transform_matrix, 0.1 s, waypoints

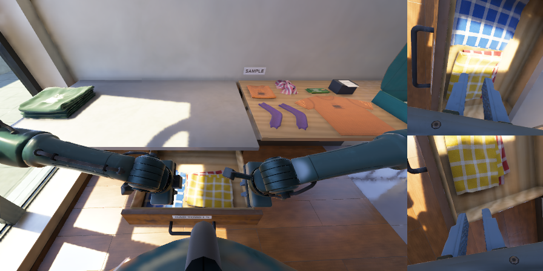R 375 -132 876, 38 9 -92, 92 0 38, 21. L 382 96 876, 39 -10 -92, 92 1 39, 22. Base. Head 0 41. Camera 113 0 1336, 75 0 -66, 0 -100 0
right matrix: -0.037 0.924 0.381 0.375 0.996 0.001 0.093 -0.132 0.086 0.383 -0.920 0.876; gripper: 0.021
left matrix: 0.031 0.922 0.386 0.382 0.995 0.006 -0.095 0.096 -0.090 0.388 -0.917 0.876; gripper: 0.022
base: 0.000 0.000 0.000
head: -0.001 0.722

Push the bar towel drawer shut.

right matrix: -0.037 0.918 0.395 0.373 0.995 -0.001 0.096 -0.152 0.089 0.397 -0.914 0.898
left matrix: 0.012 0.914 0.406 0.379 0.999 0.009 -0.050 0.129 -0.050 0.406 -0.913 0.899
head: -0.001 0.735
